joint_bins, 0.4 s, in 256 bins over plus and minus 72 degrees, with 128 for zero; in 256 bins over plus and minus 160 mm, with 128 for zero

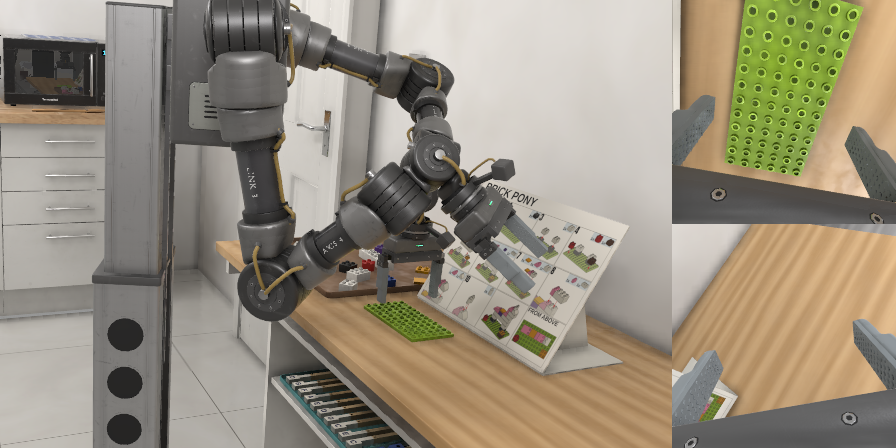R joints 6 -2 22 135 -42 -88 50, 502 -346 252, 75 -22 -63, -42 -89 -19, 110. L joints 77 6 -118 99 -63 -17 -65, 405 64 61, 0 0 -100, -92 -39 0, 110. Torso joints 846. Base. Camera 112 -1443 566, 9 97 -24, 99 -7 7

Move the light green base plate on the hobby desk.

128 128 128 128 128 128 128 255 123 127 125 120 133 127 121 255 128 128 128 128
